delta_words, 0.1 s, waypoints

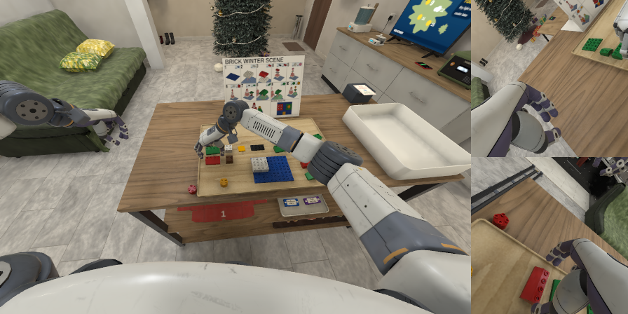R -99 506 419, 1 100 0, -100 1 -7, 71, tips 15 4 124, 24 90 125, 6 90 125, -10 40 66, -21 39 60. L -391 374 380, 0 100 0, -26 0 -97, 16, tips 15 -31 124, 24 -62 126, 6 -62 125, -10 -40 66, -22 -39 60. Base. Head 5 51. Camera 1365, 0 78 63, 100 0 0

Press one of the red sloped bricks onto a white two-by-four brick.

R down 14 tipaway 0 close 1t500500500i500500500r500500499l500500500 L right 0 close 1t500500500i500500500m500499501r500500500l500499500 B500500500 E501500
